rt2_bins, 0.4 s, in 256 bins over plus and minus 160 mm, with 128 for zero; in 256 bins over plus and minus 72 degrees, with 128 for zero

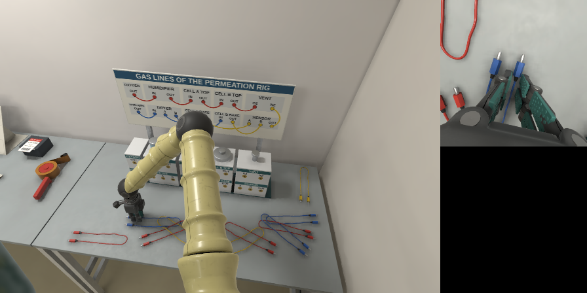R 720 -40 869, 2 4 -100, 93 -36 0, 18. Camera -8 -194 1945, 69 -25 -68, -32 -95 3

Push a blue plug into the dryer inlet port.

0 128 128 132 128 128 128 255
